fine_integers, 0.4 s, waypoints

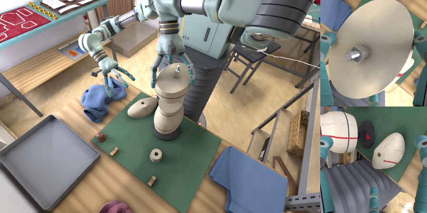R 409 -188 180, 5 77 -64, -29 -60 -74, 142, tips 0 -81 146, 71 41 146, -71 41 147. L 386 55 363, 29 37 -89, 89 -44 10, 129, tips 0 75 147, 64 -37 147, -59 -35 147. Base. Camera 758 234 767, -50 -29 -82, -57 82 6
40885,-18827,18014,-22394,3642,1005,14210,0,-8149,14619,7110,4057,14640,-7078,4088,14651,38605,5549,36309,-24470,-15632,-6752,12893,0,7487,14738,6387,-3720,14691,-5915,-3479,14724,0,0,0

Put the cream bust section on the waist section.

40865,-18823,18021,-22405,3641,999,14210,0,-8158,14614,7128,4055,14631,-7092,4083,14644,38559,5547,30773,-24484,-15632,-6735,11411,0,4472,14978,2411,-1278,14704,-1946,-1548,14430,4,0,-1
